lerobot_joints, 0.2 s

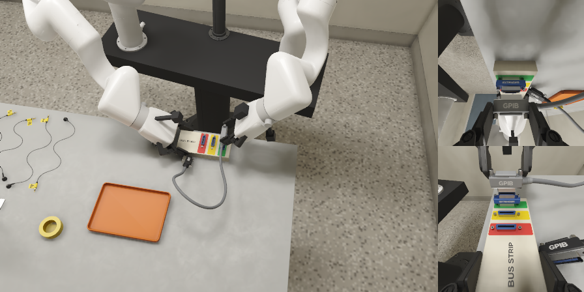R joints -19 51 59 114 31 21 -106, 497 91 26, -13 80 -58, 99 16 0, 79. L joints 62 -14 -62 143 41 44 69, 466 228 101, 12 -63 -77, 98 18 0, 54. Camera 1044 397 987, -50 -17 -85, -32 95 0
{"right_j1.pos": -19.0, "right_j2.pos": 51.1, "right_j3.pos": 59.0, "right_j4.pos": 114.4, "right_j5.pos": 30.9, "right_j6.pos": 21.0, "right_j7.pos": -105.7, "right_grip.pos": 89, "left_j1.pos": 61.6, "left_j2.pos": -13.7, "left_j3.pos": -62.3, "left_j4.pos": 142.9, "left_j5.pos": 41.3, "left_j6.pos": 44.1, "left_j7.pos": 69.1, "left_grip.pos": 61}

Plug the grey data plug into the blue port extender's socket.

{"right_j1.pos": -18.9, "right_j2.pos": 50.9, "right_j3.pos": 58.9, "right_j4.pos": 114.4, "right_j5.pos": 30.8, "right_j6.pos": 21.1, "right_j7.pos": -105.5, "right_grip.pos": 78, "left_j1.pos": 63.5, "left_j2.pos": -12.3, "left_j3.pos": -64.7, "left_j4.pos": 143.0, "left_j5.pos": 44.5, "left_j6.pos": 44.5, "left_j7.pos": 65.6, "left_grip.pos": 50}
